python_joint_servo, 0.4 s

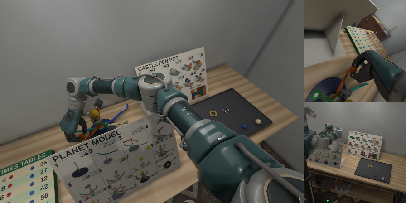R joints 74 3 -94 52 119 -74 -90, 522 128 118, -1 -1 -100, -65 76 0, 19, tips 14 31 125, 24 65 125, 6 65 125, -10 42 59, -22 41 53. Torso joints 747. Base. Head -24 50. Camera 125 -33 704, 59 -26 -77, -41 -91 0
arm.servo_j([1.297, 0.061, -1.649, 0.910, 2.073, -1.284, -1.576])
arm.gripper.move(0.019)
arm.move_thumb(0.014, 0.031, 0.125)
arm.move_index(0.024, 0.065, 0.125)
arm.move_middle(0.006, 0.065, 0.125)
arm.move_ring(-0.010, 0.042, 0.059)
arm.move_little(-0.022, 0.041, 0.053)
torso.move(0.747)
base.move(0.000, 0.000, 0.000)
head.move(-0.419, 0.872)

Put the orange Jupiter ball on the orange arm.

arm.servo_j([1.282, 0.051, -1.649, 0.886, 2.069, -1.284, -1.593])
arm.gripper.move(0.003)
arm.move_thumb(0.016, 0.045, 0.120)
arm.move_index(0.023, 0.058, 0.123)
arm.move_middle(0.006, 0.057, 0.122)
arm.move_ring(-0.010, 0.043, 0.056)
arm.move_little(-0.022, 0.041, 0.052)
